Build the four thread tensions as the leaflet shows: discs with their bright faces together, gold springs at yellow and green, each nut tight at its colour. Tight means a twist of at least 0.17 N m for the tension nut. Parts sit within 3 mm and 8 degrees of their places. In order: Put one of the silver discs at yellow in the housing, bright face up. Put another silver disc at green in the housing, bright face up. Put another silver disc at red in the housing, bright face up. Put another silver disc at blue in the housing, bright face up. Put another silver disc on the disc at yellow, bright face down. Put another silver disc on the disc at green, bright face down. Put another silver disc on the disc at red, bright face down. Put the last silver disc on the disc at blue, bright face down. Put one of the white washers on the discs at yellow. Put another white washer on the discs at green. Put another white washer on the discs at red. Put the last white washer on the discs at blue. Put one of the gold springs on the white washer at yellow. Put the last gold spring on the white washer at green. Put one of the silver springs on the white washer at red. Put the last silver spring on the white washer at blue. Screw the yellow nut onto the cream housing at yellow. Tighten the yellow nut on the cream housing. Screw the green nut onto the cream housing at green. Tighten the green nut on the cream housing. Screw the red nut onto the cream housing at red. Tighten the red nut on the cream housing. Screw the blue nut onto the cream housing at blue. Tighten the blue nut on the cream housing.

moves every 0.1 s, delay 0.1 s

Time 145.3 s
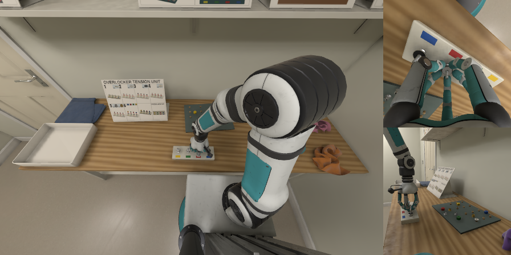C556 R510682337500600500407500538028t500479646i519494646m513518646r487519646l479493646e534532290

hold
Ri502499500
hold
Rr500500501l499500501
hold
R501499499
R501495499
R501489499
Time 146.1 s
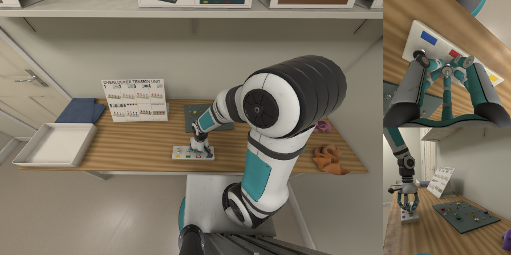C556 R510681337500600500407500538031t500477646i522493646m514519647r486519647l477493647e534532289

R501481499
R502477500
R505479505
R509484512
R516490522
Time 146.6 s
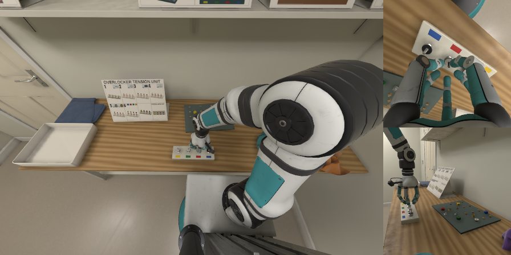C555 R512671340500600500407500538031t500477646i522493646m514519647r486519647l477493647e539529281

R522495531
R528498538
R531499543
R532499544
R532500544
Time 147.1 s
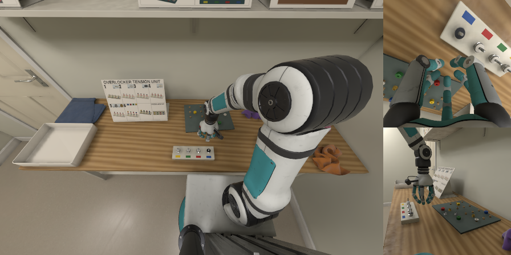C555 R523672359499600500407499537031t500477646i522493646m514519647r486519647l477493647e538535291

R532500544
R532499544
R532499543
R532499543
R531499544
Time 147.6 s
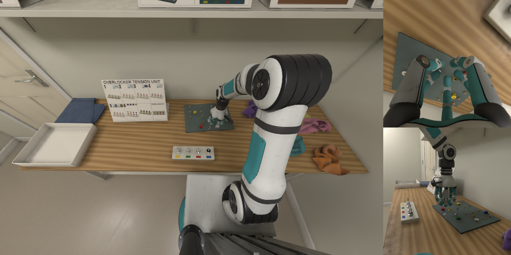C555 R540673383499600499407500537031t500477646i522493646m514519647r486519647l477493647e543543307

R531499544
R531500542
R530500540
R526501535
R521502528
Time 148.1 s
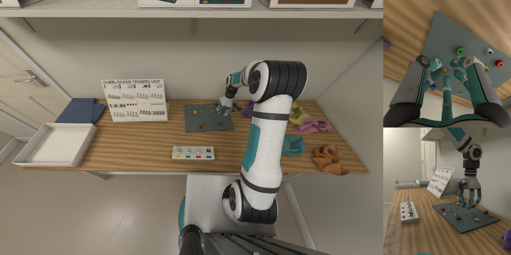C555 R555673406500600499407500537031t500477646i522493646m514519647r486519647l477493647e549554322

R514503519
R509504511
R505503505
R502502501
hold
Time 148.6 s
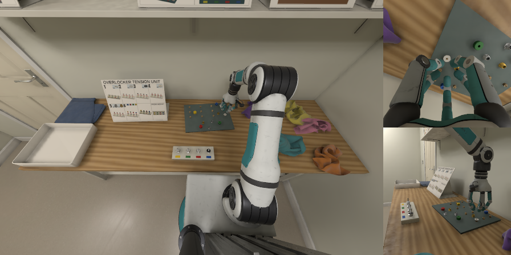C555 R560675413500600500407500537031t500477646i522493646m514519647r486519647l477493647e551559326

R500500499
hold
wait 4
R501503499
R501507499
R500515499
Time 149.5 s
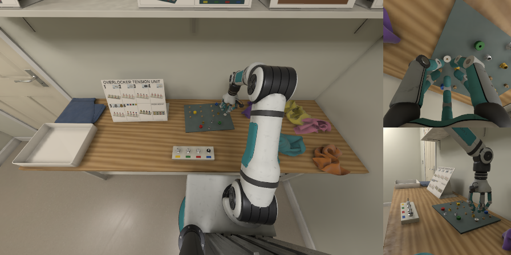C555 R560677413500600500407500537031t500477646i522493646m514519647r486519647l477493647e551560327

R500521499
R500523499
R501521499
R501517499
R501511499
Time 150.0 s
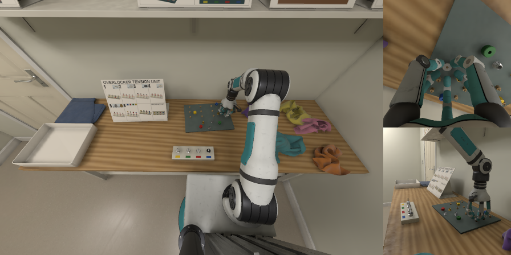C555 R560690413500600500407500537031t500477646i522493646m514519647r486519647l477493647e551565331

R500506499
R500502499
hold
R501500499t500501500i499500500m499499500r501498500l502500500
Rt500505500i496501500m497496500r503496500l506501500
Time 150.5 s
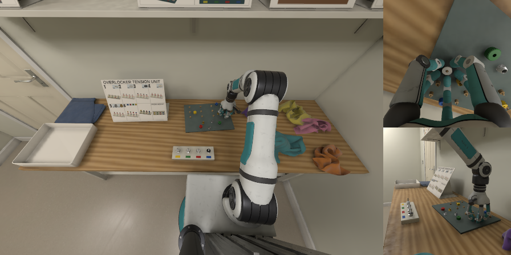C555 R560691413500600500407500537030t500477646i522493646m514519647r487519647l478493647e551566332

Rr503495500
Rt500504500i496502500m497496500
Rt500502499i496501499m498496498r503496498l505502498
Rt500504498i494502497m496494497r504494496l507503496
Rt500504498
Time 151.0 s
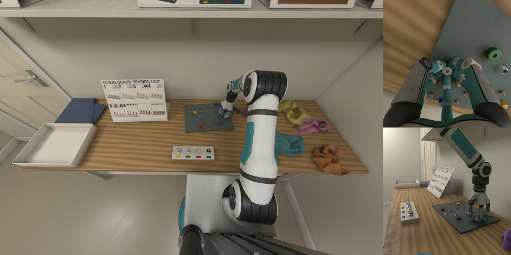C555 R560691413500600500407500537018t500482646i517494646m510514646r490513646l484495646e551566332

R500497499r503496498
R500495499i495502498m497497498l505501498
R501494499
R501492499
R501491499m497496498
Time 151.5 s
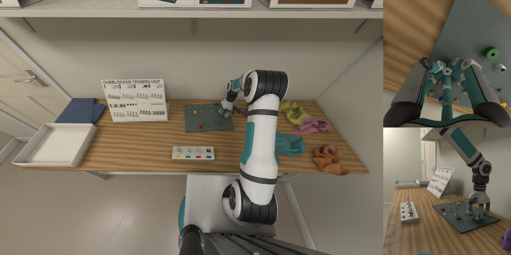C555 R560689413500600500407500537018t500482646i517495646m510514646r490513646l484494646e551565331

R500491499
hold
hold
hold
hold
R501494499
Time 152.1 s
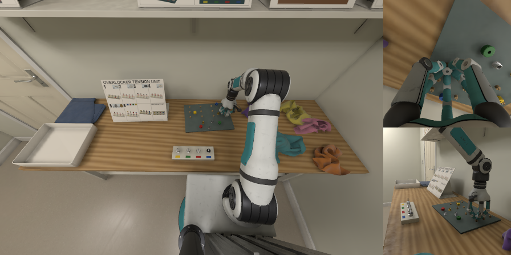C555 R560687413500600500407500537018t500482646i517495646m510514646r490513646l484494646e551564330

R500488499
R499480496
R497473492
R493473484
R489477475
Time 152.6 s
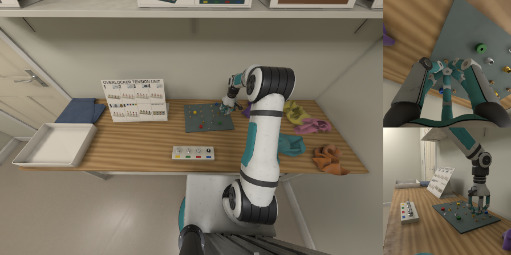C555 R559677410500600500407500537018t500482646i517495646m510514646r490513646l484494646e550557324

R484486465
R480494457
R478499453
R477499452
R477499452
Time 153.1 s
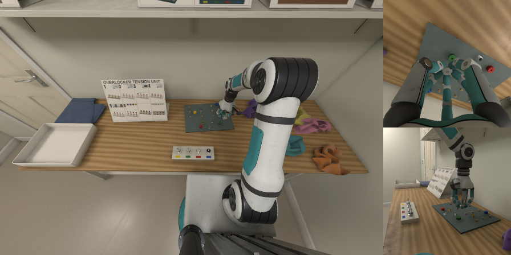C555 R547673386500600501407500537018t500482646i517495646m510514646r490513646l484494646e545544308

R478499452
R478499452
R478499452i495500498m498496498l505502498
R478500451
R477500452
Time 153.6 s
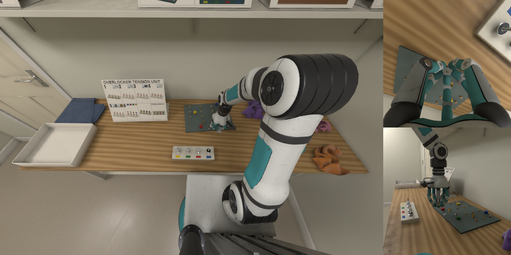C555 R536673363500600501407500537018t500482646i517494646m510514646r490513646l484494646e541535291

R478499453
R479500455
R483502461
R487503470i495502497
R491504480
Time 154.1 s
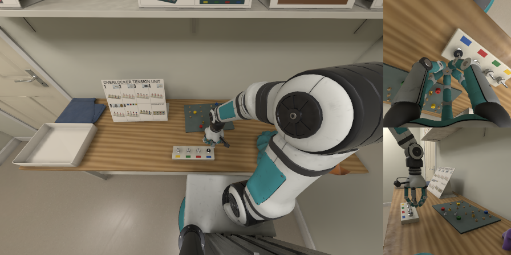C555 R528670340500600501407500538018t500482646i517494646m511514646r490513646l484495646e543528278

R495505487
R498505494
R500503498
hold
hold
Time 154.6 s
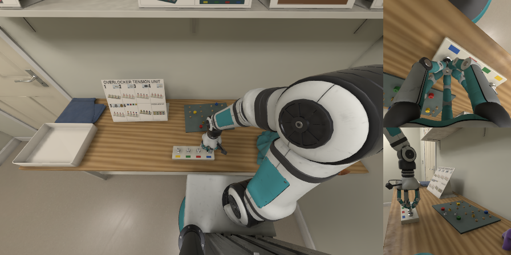C555 R526673337500600500407500538018t500482646i517494646m511514646r490513646l484495647e543528278

R502501500
R502503500
R501504500m496497498r502496498l506501497
R501504500
R501503500
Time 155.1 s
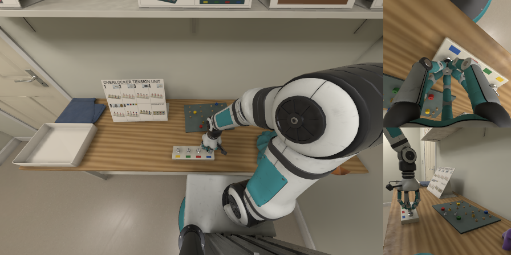C555 R526675337500600500407500538018t500482646i517494646m510514646r490513646l484494646e542529281

R501502500
R501502499
R501503499
Rm498496497
hold
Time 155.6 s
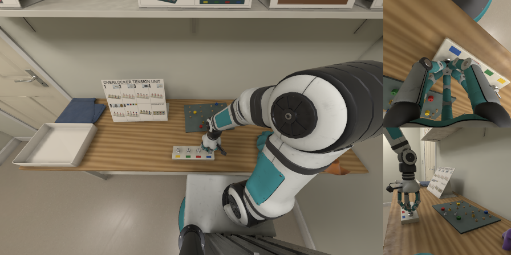C555 R526676337500600500407500538018t500482646i517495646m510514646r490513646l484494646e542529282

hold
R501500499
R501502499
R501505500
R501507500
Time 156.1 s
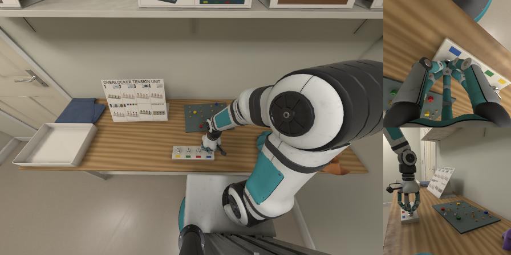C555 R526677337500600500407500538018t500482646i517494646m510514645r490513646l484494646e541529284

R501509500
R501510499
R501506499
R501503499t500503499i497501499m499497499r502497499l504502498
Rt500501500i499500500m500499500r501499500l501501500
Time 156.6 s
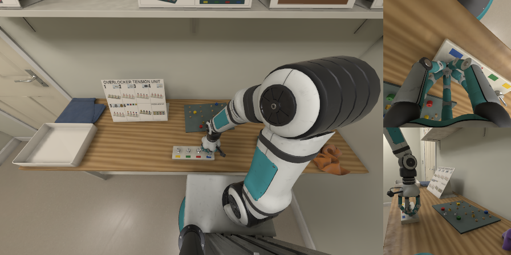C555 R522684335500600500407500537018t500482646i517495646m510514645r490513646l484494646e537534286

Rt500499500i501500500m500501500r500501500l499500500
Rr499501500
Rt500499500m500501500l499499500
Rt500499500i501500500m501501500r499501500l499499500
Rt500496500i503499500m502503500r498503500l497499500
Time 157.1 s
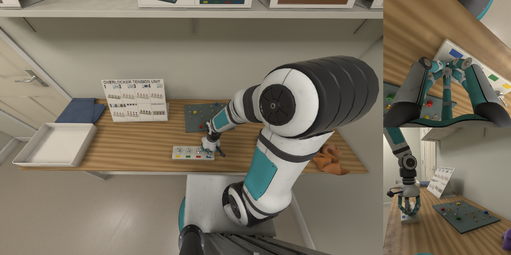C555 R526681337500600500407500538021t500481646i518494646m511515646r489514646l483493647e540531288

Ri504498500r498503500l496499500
Rt500498500i503499500m501502500
Rt500499500m501501500r498502500l497499500
Rm501501501r499502500l498500500
Ri501500501
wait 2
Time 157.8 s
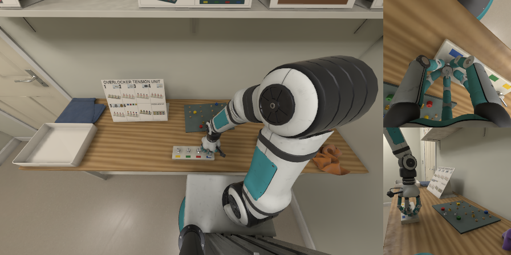C556 R526682337500600500407500538030t500477646i522493647m513519647r486519646l478493647e540531288

R501494500t500499500
R501488499i499500500l501500500
R501482499t500501500r501500500
R501477500
R501479506
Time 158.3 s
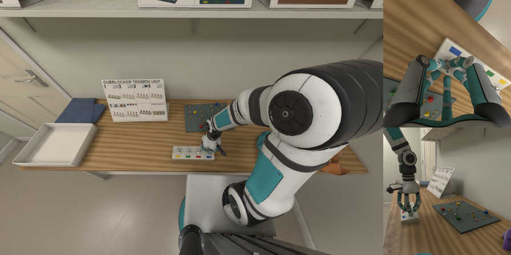C555 R522676335500600500407500537029t500478646i522493647m513519647r487519646l479493647e539532278

R500484514500499500500
R498491527500498500500
R497495539500497500500
R497498548500495500500
R497499553500495500500
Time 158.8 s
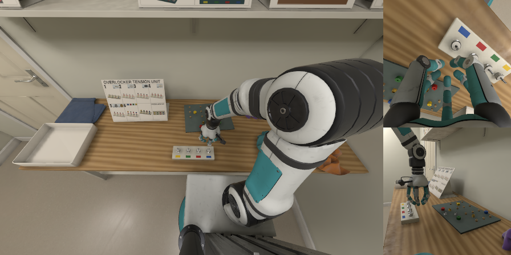C555 R525669355500600500406500533029t500478646i522493647m513519647r487519646l479493647e541531289

R497500554500495500500
R496499553500495500500
R496499552501495500500
R497500551501495500500
R498501544501495500500
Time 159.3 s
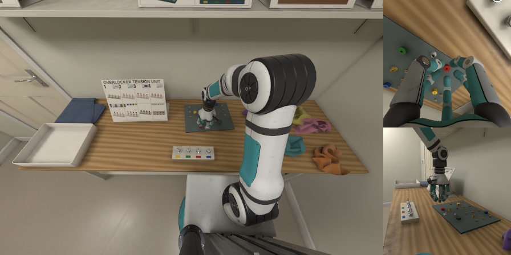C555 R518673382500600499403500523029t500478646i522493647m513519647r487519646l479493647e534543307

R498502535501496500500
R498503523
R499504514501499501500
R500503506
R501502501501499500500
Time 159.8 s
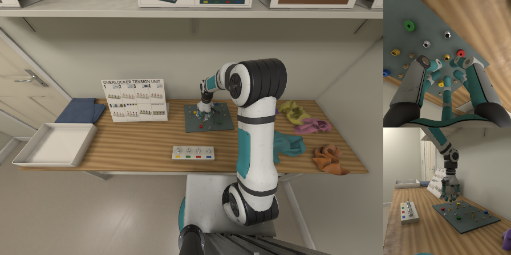C555 R517675394500600500402500519029t500478646i522493647m513519647r487519646l479493647e533549315

hold
hold
hold
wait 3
R501503499
R501508499
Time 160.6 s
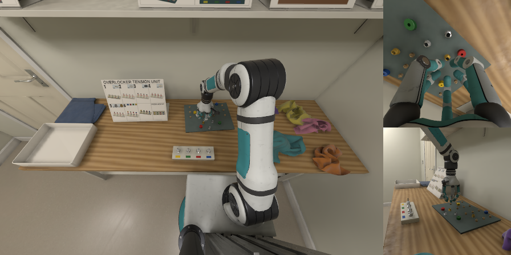C555 R517676394500600500402500518029t500478646i522493647m513519647r487519646l479493647e533550316

R501515499
R501521499
R501524499
R501523499
R501517499
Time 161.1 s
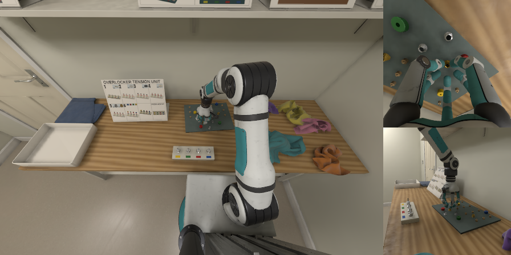C555 R517688394500600500402500518029t500478646i522493647m513519647r487519646l479493647e532555321

R501511499
R501506499
R501503499
hold
hold
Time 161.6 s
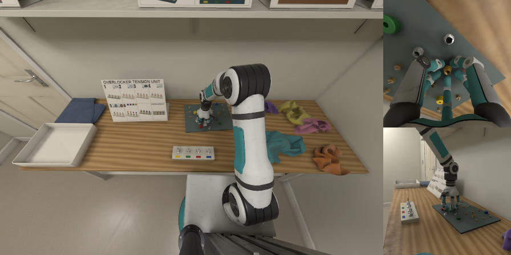C555 R517691394500600500402500518029t500478646i522493647m513519647r487519646l479493647e532557323

Rt500502500i497501500m498497500r501497500l503502500
Rt500504500i495502500m497496500r503494500l505502500
Rm497496500r502496500
Rt500504501i495502500m497495500r503496500l505502500
Rt500504501i495502500m497495500r503496500l505502500
Rt500505500i495501500
Rt500503498i495501498m497496498r503496498l505501498
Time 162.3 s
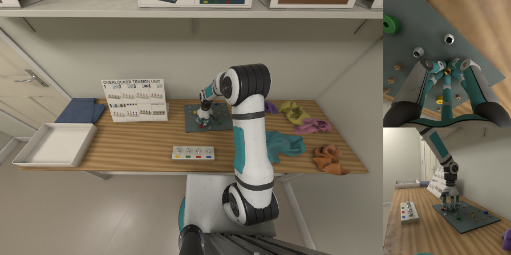C555 R517691394500600500402500518014t500485647i515495647m509512647r491512647l486496647e532556323

Rt500506496i491503495m495493495r505493495l509503495
R501499499t500505497
R501497499i493503496r504495497
R500494499t500504498
R500492499
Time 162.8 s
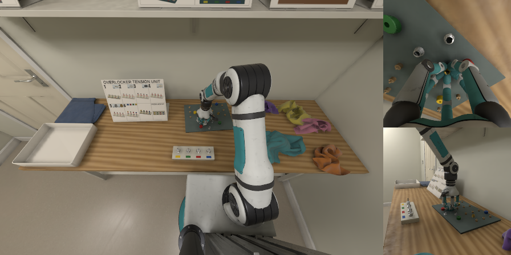C555 R517690394500600500402500518011t500486646i513496646m508511646r492511646l487496646e532556322

R501492499i493502496
R501492499
R501493499
hold
R501498499
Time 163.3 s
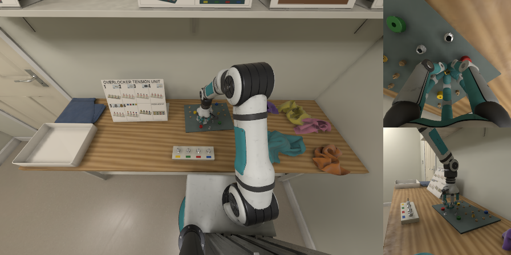C555 R517687394500600500402500518011t500486646i513496646m508511646r492511646l487496646e532554321

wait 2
R501495499
R500489499
R499480497
R497474494
R492472487
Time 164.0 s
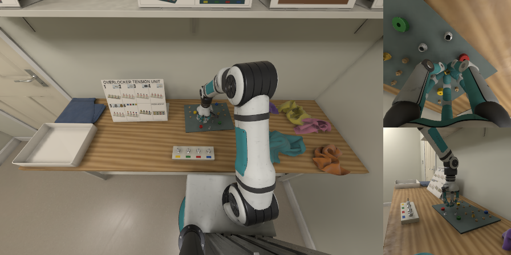C555 R516681393500600501402500518011t500486646i513496646m508511646r492511646l487496646e532551316

R486476479
R480485470
R475493463
R471498459
R470499458
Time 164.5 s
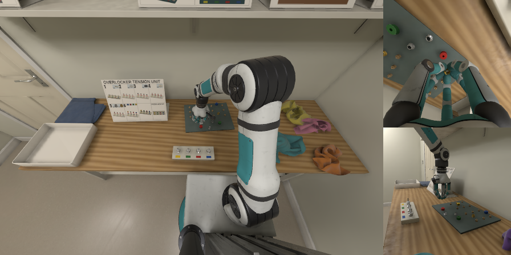C555 R506673379500600501402500518011t500486646i513496646m508511646r492511646l487496646e529542304

R471499457
R471499457
R470499457
R470499458
R471499459
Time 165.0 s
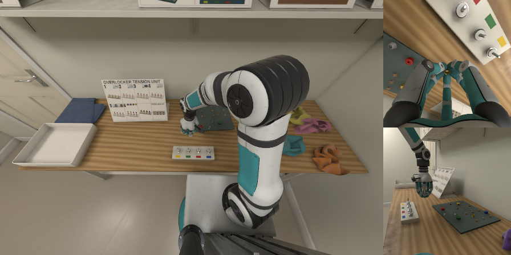C555 R489673355500600501402500518011t500486646i513496646m508511646r492511646l487496646e525537291

R473500461
R478501466
R482501473
R488503481
R493503489
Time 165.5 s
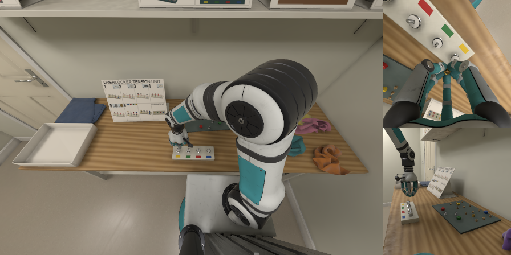C555 R480670340500600501402500519011t500486646i513496646m508511646r492511646l487496646e526533287

R497503495
R499502498
hold
hold
Rt500503499i493503496m497495497r504494496l508503495
